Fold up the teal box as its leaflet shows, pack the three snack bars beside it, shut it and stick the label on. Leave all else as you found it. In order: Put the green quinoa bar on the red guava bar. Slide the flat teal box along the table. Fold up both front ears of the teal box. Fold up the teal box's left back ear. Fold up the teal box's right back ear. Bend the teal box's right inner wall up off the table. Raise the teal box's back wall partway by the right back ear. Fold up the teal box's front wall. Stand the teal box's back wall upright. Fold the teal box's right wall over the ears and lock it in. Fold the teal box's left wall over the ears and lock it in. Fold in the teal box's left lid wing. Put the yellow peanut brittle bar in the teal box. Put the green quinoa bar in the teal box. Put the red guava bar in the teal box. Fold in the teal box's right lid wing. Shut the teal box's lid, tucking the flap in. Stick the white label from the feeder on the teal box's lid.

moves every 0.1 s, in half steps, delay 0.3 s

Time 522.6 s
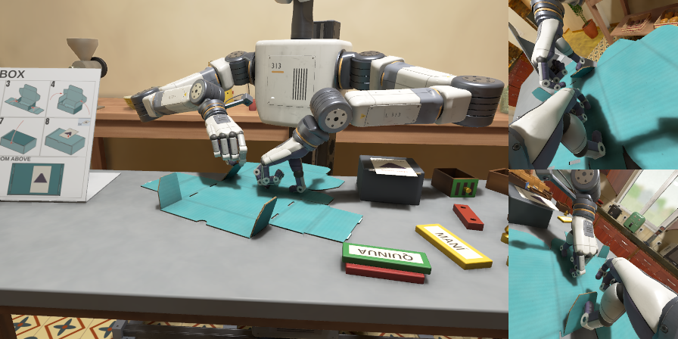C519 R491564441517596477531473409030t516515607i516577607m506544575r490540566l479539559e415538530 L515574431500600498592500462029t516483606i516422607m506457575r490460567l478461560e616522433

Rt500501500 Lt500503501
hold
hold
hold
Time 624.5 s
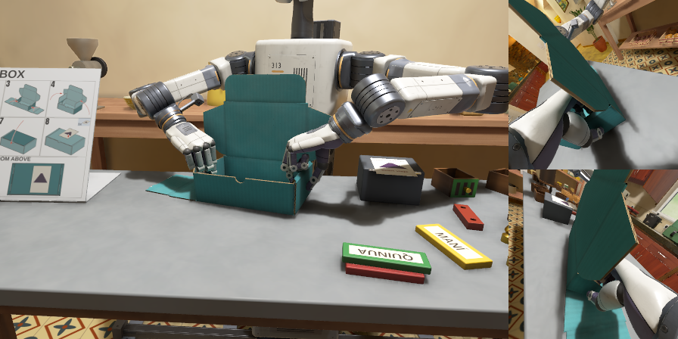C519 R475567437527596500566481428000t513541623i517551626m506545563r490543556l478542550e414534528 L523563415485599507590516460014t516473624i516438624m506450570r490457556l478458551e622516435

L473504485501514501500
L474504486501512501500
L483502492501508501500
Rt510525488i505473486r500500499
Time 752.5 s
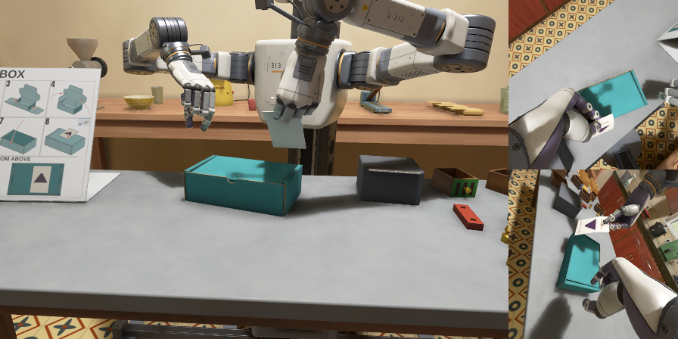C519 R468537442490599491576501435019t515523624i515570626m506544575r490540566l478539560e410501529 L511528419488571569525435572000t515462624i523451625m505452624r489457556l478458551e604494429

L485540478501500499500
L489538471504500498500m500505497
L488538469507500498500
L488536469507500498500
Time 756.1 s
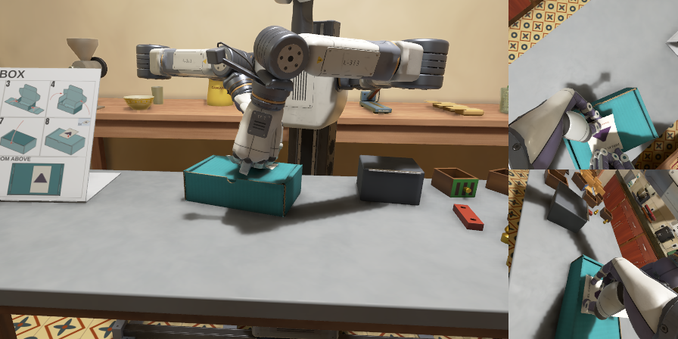C519 R505553430490599490576501435019t515523624i515570625m506544575r490540566l478539560e428504504 L496549410491566574525429566000t515462624i524451625m506451624r489457556l478458551e582504426

Ri500502501 Lt500504500i501492502m501495500
Ri500502501 Lt500509500i501484501m501485501r500501502l500501501
Rt501499500 Lt501514500i502476500m500481501r501503503l501502505
Lt501508500i500476496m500486501r500502506l500501503
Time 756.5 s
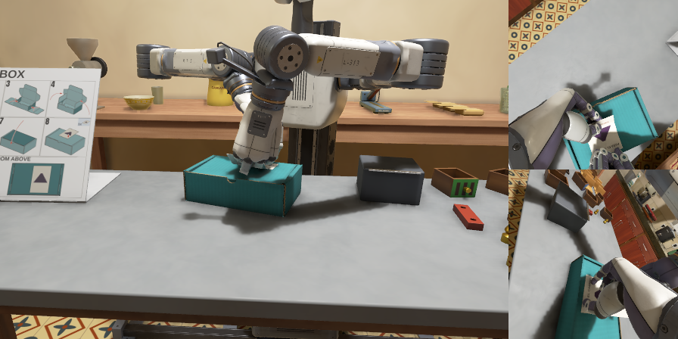C519 R505553430490599490576501435019t514523624i515570625m506544575r490540566l478539560e428504504 L496549410491566574525429566000t514465624i523452625m506451623r489457556l478458551e582504426

Lt500503500i500487498m499493501r500501504l501502505
Rt502499500i500503500 Li499499500l500500503
Lt500499500i500505502r500500502
Rt502498500 Lr500500502l500500502
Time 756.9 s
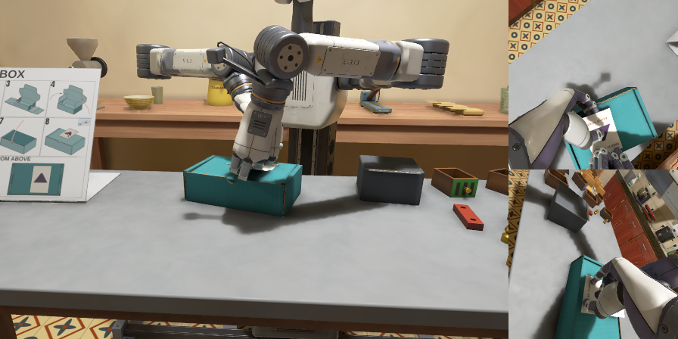C519 R505553430490599490576501435019t514523624i515570625m506544575r490540566l478539560e428504504 L496549410491566574525429566031t515476624i524428624m507432625r490460560l478459554e582504426

Lr500500502
Rt502498501 L500500500r500500502
Rt501499501i500502501 Lr500500502l501500501
Rt501505500i500496500m500500499r500500499l501500499 L500500500r500500502
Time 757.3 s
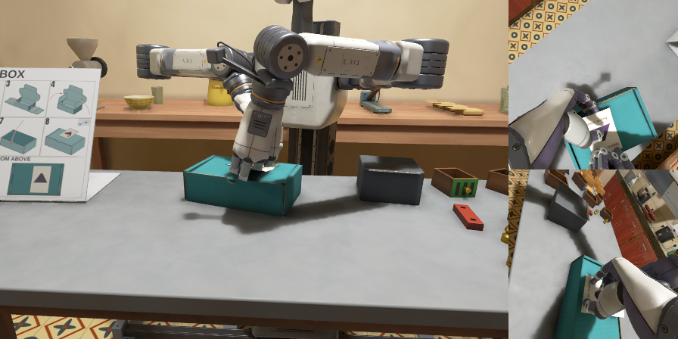C519 R504553430490599490576501435019t515523624i515571625m506544575r490540566l478539560e428504504 L496549410491566574525429566029t515475624i524431625m506432625r490460563l478460558e582504426

Rt501509498i501491498m500500497r500500497l501500497 L500500500r500500502
Rt501508498 Ll500501501
Rt501505499i501495499m500500497r500500497
Rt501500501i500501501m500500497r500500497l500500498 L500500500
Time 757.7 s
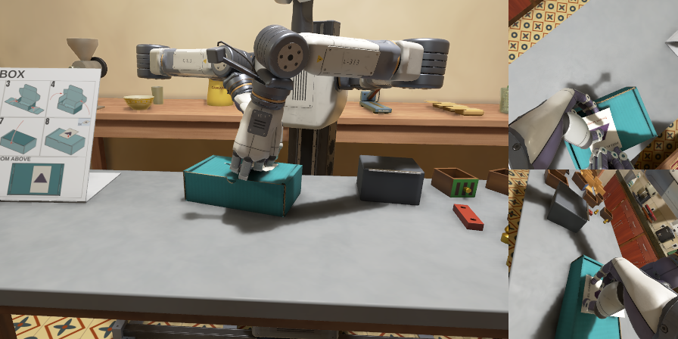C519 R505553430490599490576501435017t514525624i515569625m506544573r490540565l479539559e428504504 L496548410491566574525429566029t515475624i524432625m506432625r490460565l479460559e582504426

Rt501498501i500503501m500500497l500500498
Rt501497501i500504501r500501498l500501498
Ri499505501r500501500l500501500 L501500499
Rt501496501m500500501r500501501l500500501 L500500497
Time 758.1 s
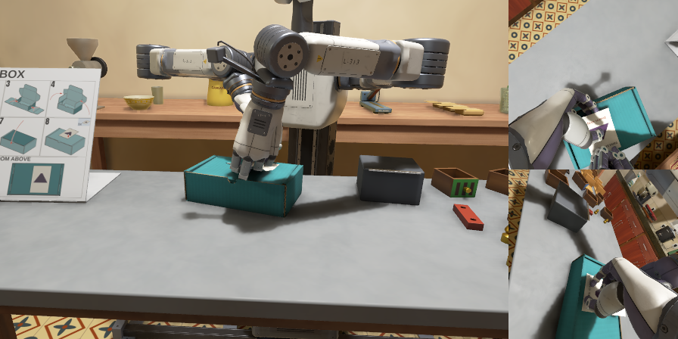C519 R504553430490599490576501435010t514529623i516564624m506544570r490540562l479539556e428504504 L496548411491566574525429566029t515475624i524432625m506432625r490460566l478461560e582504426

Rm500500502r500500502l500500502 L498500493
Rm500500503 L494500486
Rt501496501i500505501r500500502 L490498476
Rl501499501 L488498469
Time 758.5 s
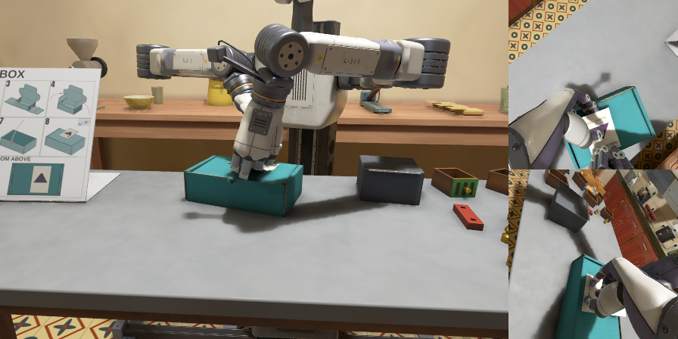C519 R505553430490599490576501435011t514528623i516565624m506544569r490541562l479540556e428504504 L496548410491566574525429566029t515475624i524432625m506432625r490460566l478461560e582504426

Rm500500501 L488498466
L491500475
Ri499504501m500500501l500500501 L494500486
hold
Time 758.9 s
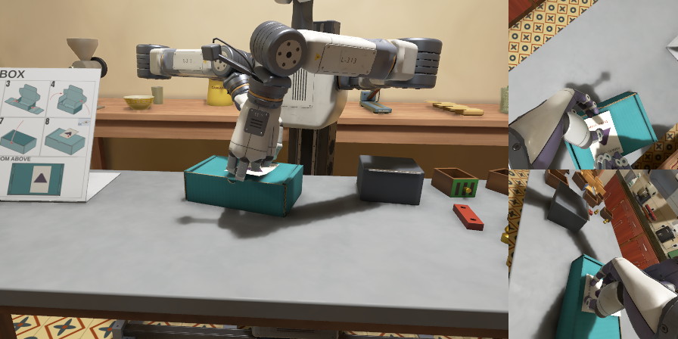C519 R504553430490599490576501435011t514528624i516566624m506544571r490541564l479539557e428504504 L494547405491566574525429566029t515475624i524432625m506432625r490460566l478461560e578504426

Rr500500501
hold
Rt501496501
hold
hold
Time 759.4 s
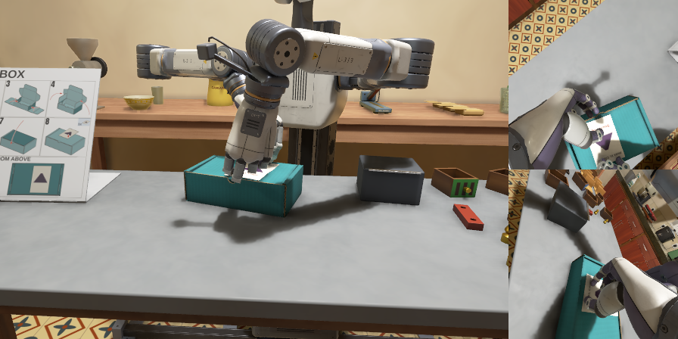C519 R505553430490599490576501435012t514528624i515566624m506543572r490541565l479539558e428504504 L493547403491566574525429566029t515475624i524432625m506432625r490460566l478461560e575504426

R499496499503502500500 L501500496
R498482493503506500500 L505498489
R492480473500506500500 L516482463
R485490461t500498500i500502500m500500502r500499501l500500501 L525468441e480476506
R485506469 L521474451e477480503
R493516485i500501500 L512488476
R498522496
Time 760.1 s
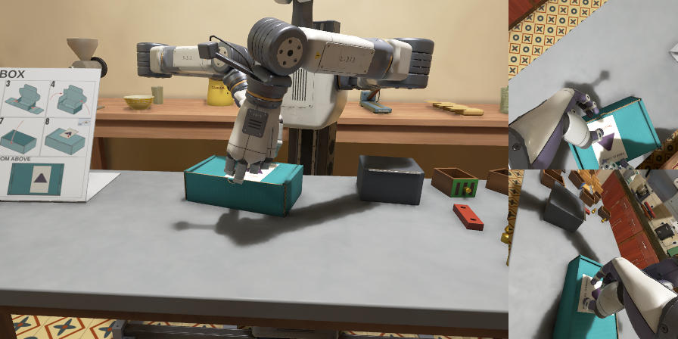C519 R504551428489599491574502433017t515525625i515569625m506544572r490541565l479539558e429503503 L494546400491566574525429566029t515475624i524432625m506432625r490460566l478461560e574503426

R499518499
R500504500
R499496499 L501500499
R497486494 L515494493
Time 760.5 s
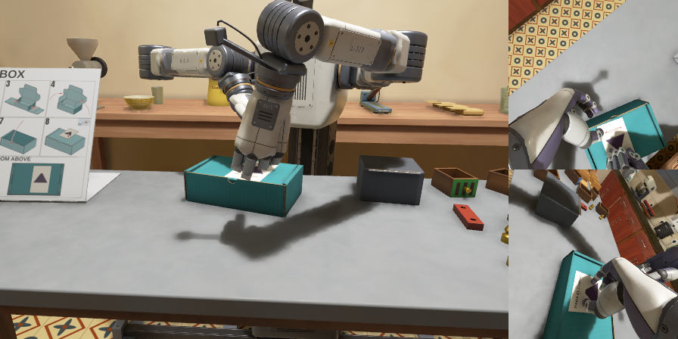C519 R502553424489599491574502433019t515523624i515571625m506543574r490540566l479539559e431505502 L497542393491566574525429566029t515475624i524432625m506432625r490460566l478461560e572500427

R496478490 L536482485
R493482485 L564466476
R491494478e507492496 L584454470
R489502473e508496494 L591452465
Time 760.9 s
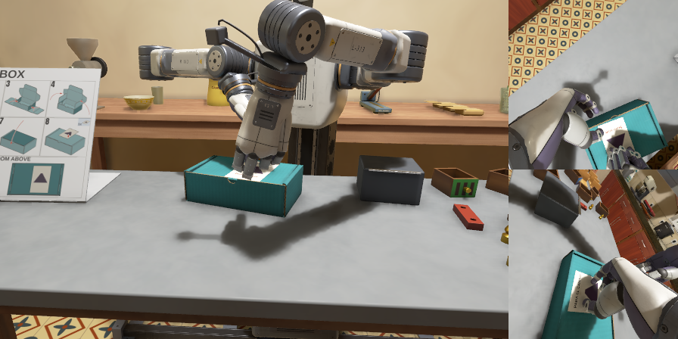C519 R502553423489599491574502432019t515523624i515571625m506543574r490540566l479539559e431505501 L498542393491566574525429566029t515475624i524432625m506432625r490460566l478461560e572500427

R491504475 L583456468
R493510485 L552470480
R497518494 L521488492
R499520499
